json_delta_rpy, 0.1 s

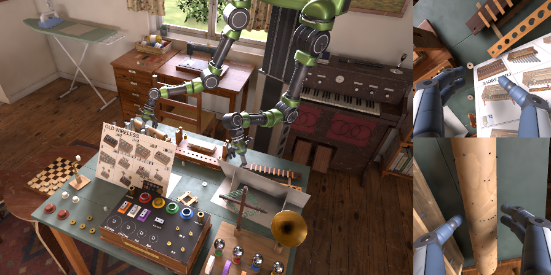R 539 -459 43, 0 0 -100, -98 -22 0, 65, tips 0 -41 145, 12 40 146, -12 40 146. L 428 161 150, -11 -8 -99, 21 97 -10, 58, tips 0 38 145, 12 -37 147, -12 -37 147. Base. Camera 1255 756 1133, -55 -54 -64, -72 69 3

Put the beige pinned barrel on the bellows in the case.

{"right": {"grip": 0.44, "thumb": {"thumb_x": 0.0, "thumb_y": 2.6, "thumb_z": 0.0}, "index": {"index_x": 0.0, "index_y": -2.6, "index_z": 0.0}, "middle": {"middle_x": 0.0, "middle_y": -2.6, "middle_z": 0.0}}}
